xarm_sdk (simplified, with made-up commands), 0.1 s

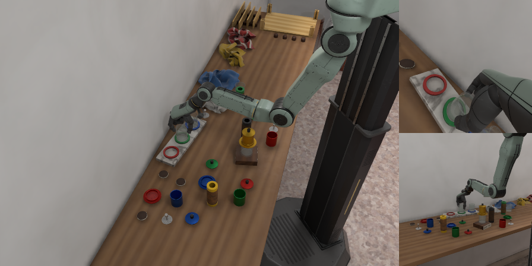R 528 -399 927, 0 0 -100, 85 -52 0, 35, tips 19 18 149, 19 91 150, 8 53 76, -14 50 68. Base. Camera 902 842 2180, -25 -67 -70, -93 38 -3
arm.set_servo_cartesian([528.3, -399.1, 927.3, 179.9, 0.0, 58.3])
arm.set_gripper_position(255)
arm.move_thumb(18.9, 18.3, 148.6)
arm.move_index(19.1, 90.8, 149.6)
arm.move_middle(8.0, 53.0, 75.9)
arm.move_ring(-13.5, 50.4, 67.8)
base.move(0.0, 0.0, 0.0)

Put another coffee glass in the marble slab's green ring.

arm.set_servo_cartesian([526.6, -399.7, 938.2, 179.9, 0.0, 58.1])
arm.set_gripper_position(295)
arm.move_thumb(18.9, 13.7, 148.6)
arm.move_index(19.1, 95.9, 149.6)
arm.move_middle(8.0, 53.0, 77.9)
arm.move_ring(-13.5, 49.9, 69.3)
base.move(0.3, 0.0, 0.0)
